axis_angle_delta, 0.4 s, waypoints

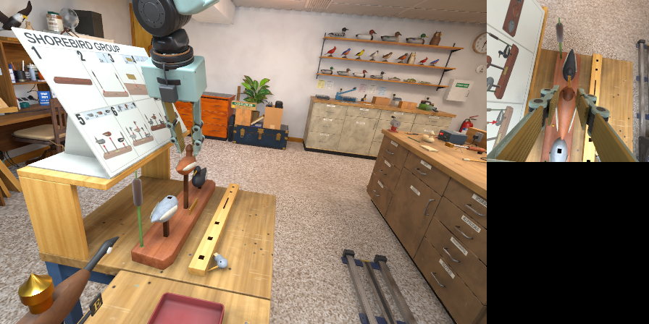R 1028 -408 1031, 0 -38 -93, -100 -2 0, 35. Camera 780 215 1254, 12 -92 -37, -98 -17 9

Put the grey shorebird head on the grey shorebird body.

position: -0.3 1.0 2.1
